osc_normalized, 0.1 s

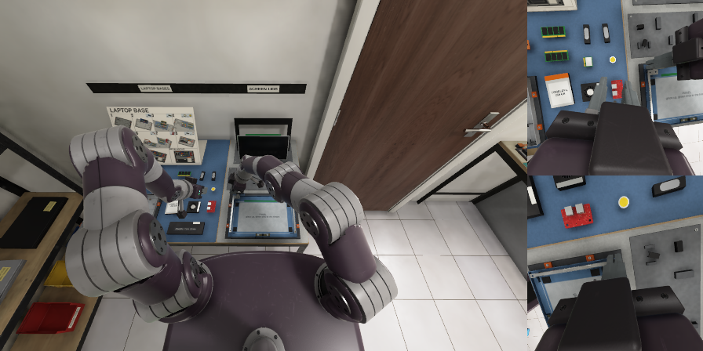R 484 145 49, 1 41 -91, 100 -1 1, 1. L 435 264 144, 51 -14 -85, -26 -96 -1, 30. Base. Head 0 55. Camera 15 2 846, 57 0 -82, 0 -100 0

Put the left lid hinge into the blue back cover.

[0.006, 0.001, -0.006, -0.042, 0.000, 0.000, 1.00, 0.000, 0.000, 0.000, 0.000, 0.000, 0.000, 0.37, 0.000, 0.000, 0.000, 0.000, 0.000]
